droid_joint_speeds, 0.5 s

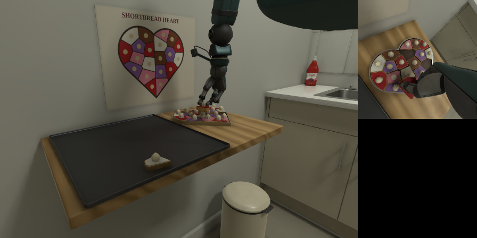R joints 28 54 110 16 57, 448 -168 68, -6 60 -80, 7 -79 -60, 0, tips 47 37 121, 20 43 118, 5 40 64. Torso joints 841. Base. Camera 26 406 234, 68 -68 -30, -71 -71 -1

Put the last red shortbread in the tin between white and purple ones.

[0.35, 0.14, -0.33, 0.19, -0.35, 1.00, 0.000, 0.000, 0.000, 0.000, 0.000, 0.000, 0.000, 0.000, 0.000, 0.000, 0.000, 0.000, 0.000]
